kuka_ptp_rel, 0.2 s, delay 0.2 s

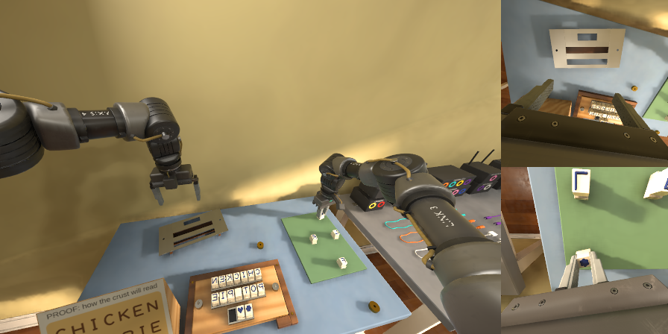R joints 90 34 -125 52 -61 21 99, 622 -459 35, 0 0 -100, -25 97 0, 21. L joints 116 10 -117 77 -75 29 155, 597 139 263, 0 0 -100, 0 -100 0, 110. Torso joints 802. Base. Camera 138 -17 659, 83 -16 -54, -19 -98 0

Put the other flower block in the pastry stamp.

R: PTP_REL {A1 2.61, A2 0.94, A3 0.61, A4 2.36, A5 -2.31, A6 -0.43, A7 0.21}
R: GRIP(0.0)
L: PTP_REL {A1 0.04, A2 0.13, A3 0.08, A4 0.25, A5 0.01, A6 -0.09, A7 0.13}
